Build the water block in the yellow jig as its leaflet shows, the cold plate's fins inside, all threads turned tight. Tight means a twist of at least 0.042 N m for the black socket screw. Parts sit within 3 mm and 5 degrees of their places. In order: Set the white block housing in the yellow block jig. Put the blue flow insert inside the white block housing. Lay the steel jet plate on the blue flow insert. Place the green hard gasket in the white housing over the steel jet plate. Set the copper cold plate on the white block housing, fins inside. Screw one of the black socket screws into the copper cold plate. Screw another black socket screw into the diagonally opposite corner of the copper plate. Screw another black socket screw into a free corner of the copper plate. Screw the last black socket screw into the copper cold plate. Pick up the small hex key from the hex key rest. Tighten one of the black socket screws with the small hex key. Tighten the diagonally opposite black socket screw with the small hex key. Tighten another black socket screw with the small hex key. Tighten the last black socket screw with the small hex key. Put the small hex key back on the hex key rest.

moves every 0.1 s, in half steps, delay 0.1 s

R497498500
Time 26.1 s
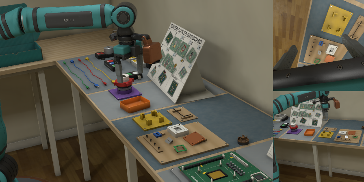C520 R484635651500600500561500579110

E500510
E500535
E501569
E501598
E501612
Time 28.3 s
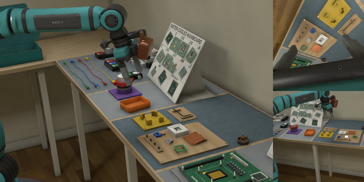C520 R489633643527596502526491596110

R516488467495460468500
R515486466495460468500
R515488467495458468500
R515488469495458468500
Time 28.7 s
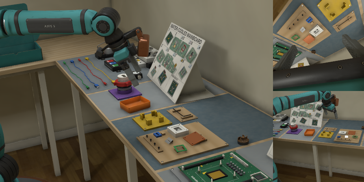C520 R491632638540591506506491599110

R515488470495458468500
R513486468495460468500
R513486469497460468500
R511486471497462469500
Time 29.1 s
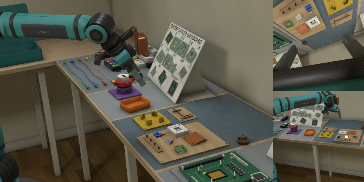C520 R494631633553584514482494598110

R510488473496466472500
R507490483497476481500
R503494490
R501496498499494496500
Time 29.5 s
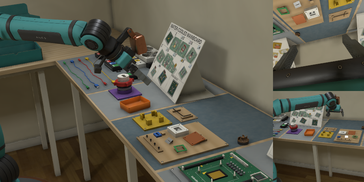C520 R496629629561576523464500593110

R498498499
hold
hold
R509516504500500500465
R523538507
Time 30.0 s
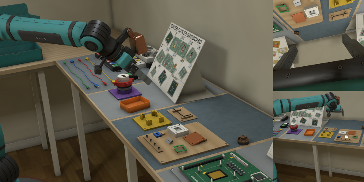C520 R496629629561576524463500593110

R543572511
R559596513
R570612515500498500500
R575620517
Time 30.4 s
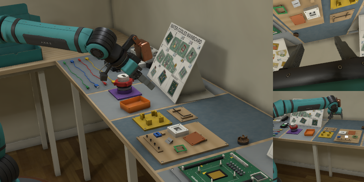C520 R501638630561576524463500593075

R575622517
R575622517500498500500
R575622517
R572618514
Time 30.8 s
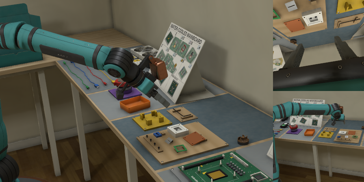C520 R513657633560576525462500593075

R559604514500498500500
R543586511
R524554506
hold
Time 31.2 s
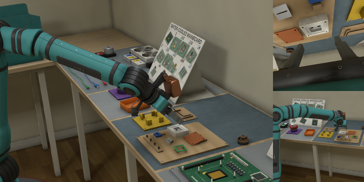C520 R524674635560576525461500592075

hold
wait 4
R496494500
hold
hold
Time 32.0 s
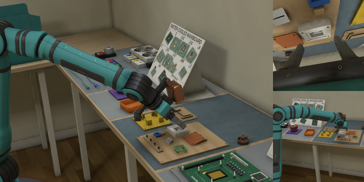C520 R525678635560576525461500592075

R496508498
R498522499
R498530499
R498528499
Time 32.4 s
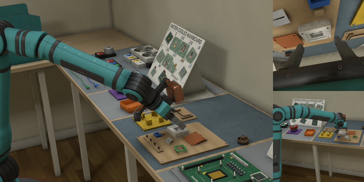C520 R525679635560576525461500592075

R496518500
hold
hold
hold
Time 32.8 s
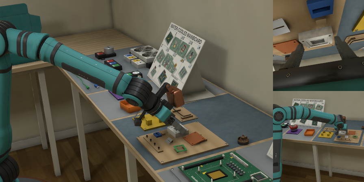C520 R525683635560576525461500592075

hold
R500498500
hold
R502500501
R500498500
hold
